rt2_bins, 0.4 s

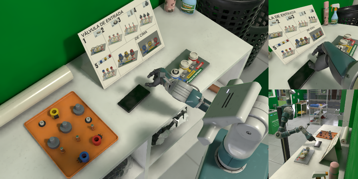R 431 -420 1010, 73 9 -68, 16 -99 4, 17, tips 16 25 124, 15 70 126, 7 44 74, -9 40 66, -22 39 59. Base. Camera 147 392 2127, 23 -54 -81, -91 -41 1

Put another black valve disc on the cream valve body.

0 170 187 118 129 132 173 210 128 128 128 128 128 128 128 128 128 128 128 128 128 128 128 128 128 128
